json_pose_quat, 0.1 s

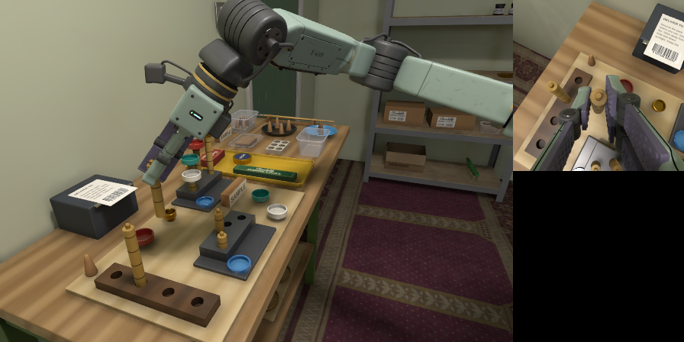R 731 481 186, 46 43 -78, 69 -72 0, 15. Camera 325 726 395, 58 -69 -43, -77 -63 -3
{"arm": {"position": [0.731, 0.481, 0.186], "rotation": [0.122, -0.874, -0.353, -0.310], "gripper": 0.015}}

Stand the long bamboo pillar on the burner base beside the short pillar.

{"arm": {"position": [0.720, 0.440, 0.197], "rotation": [0.147, -0.844, -0.424, -0.295], "gripper": 0.010}}
